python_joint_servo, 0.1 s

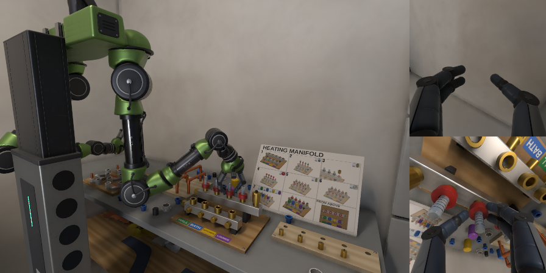R joints 47 -7 135 5 -88 -168, 352 -455 121, 15 15 -98, -60 80 3, 29, tips 0 -24 145, 12 23 146, -12 23 147. L joints 0 -50 142 1 -15 -1, 393 221 285, 88 0 47, 47 0 -88, 44, tips 0 31 145, 12 -30 147, -12 -30 147. Torso joints 645. Base. Camera -390 -838 481, 81 56 -17, 57 -82 0
right.servo_j([0.823, -0.116, 2.350, 0.096, -1.542, -2.927])
right.gripper.move(0.029)
right.move_thumb(0.000, -0.024, 0.145)
right.move_index(0.012, 0.023, 0.146)
right.move_middle(-0.012, 0.023, 0.147)
left.servo_j([0.005, -0.865, 2.481, 0.024, -0.258, -0.024])
left.gripper.move(0.044)
left.move_thumb(0.000, 0.031, 0.145)
left.move_index(0.012, -0.030, 0.147)
left.move_middle(-0.012, -0.030, 0.147)
torso.move(0.645)
base.move(0.000, 0.000, 0.000)

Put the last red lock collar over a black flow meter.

right.servo_j([0.825, -0.088, 2.375, 0.097, -1.593, -2.923])
right.gripper.move(0.037)
right.move_thumb(0.000, -0.028, 0.145)
right.move_index(0.012, 0.027, 0.146)
right.move_middle(-0.012, 0.027, 0.147)
left.servo_j([0.006, -0.865, 2.481, 0.025, -0.258, -0.025])
left.move_thumb(0.000, 0.032, 0.145)
